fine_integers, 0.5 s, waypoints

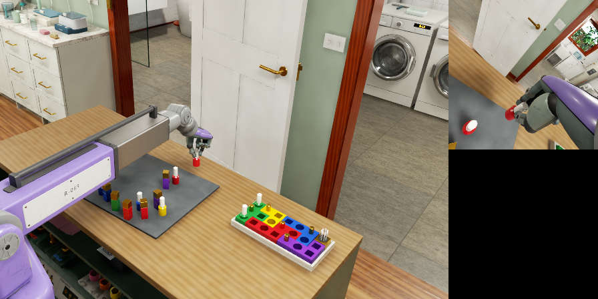R 798 304 146, 0 0 -100, 97 23 0, 7, tips 15 35 122, 24 59 122, 6 56 122, -8 28 68, -16 30 59. Base. Camera 9 -794 982, 55 66 -52, 78 -62 5
79829,30398,14580,19428,24667,46,738,1521,3492,12163,2364,5887,12213,614,5573,12206,-793,2827,6761,-1646,3037,5854,0,0,0

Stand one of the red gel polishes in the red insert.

80436,17776,15514,20116,24138,54,0,1621,4856,11665,2234,4971,12005,537,4964,11997,-789,2820,6357,-1671,3138,5677,2,-10,1
